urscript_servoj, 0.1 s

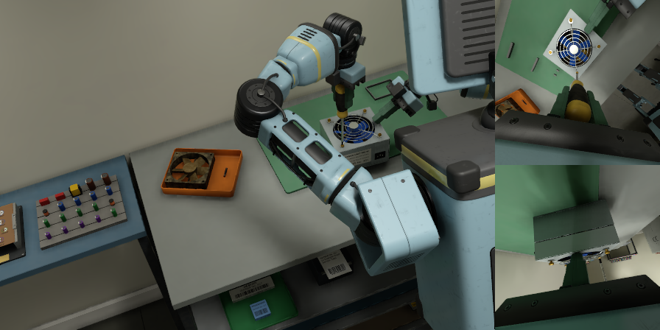R joints 85 25 -68 82 101 -54 -48, 554 22 113, 2 80 -59, -100 2 0, 0. L joints 135 32 -100 96 -71 90 -5, 501 148 267, 0 0 -100, -92 -40 0, 31. Torso joints 441. Base. Camera -572 575 1235, 69 -10 -71, -26 -96 -13
servoj([1.4892, 0.4363, -1.1910, 1.4307, 1.7705, -0.9499, -0.8440]) # right
rq_move(255) # right
servoj([2.3576, 0.5662, -1.7510, 1.6677, -1.2425, 1.5688, -0.0838]) # left
rq_move(184) # left
set_torso([0.441])
set_base([0.000, 0.000, 0.0000])

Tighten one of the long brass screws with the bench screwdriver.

servoj([1.4836, 0.4301, -1.2011, 1.4167, 1.7644, -0.9528, -0.8478]) # right
servoj([2.3835, 0.5582, -1.7922, 1.6588, -1.2227, 1.5451, 0.3811]) # left
rq_move(255) # left
set_base([0.000, 0.000, 0.0004])
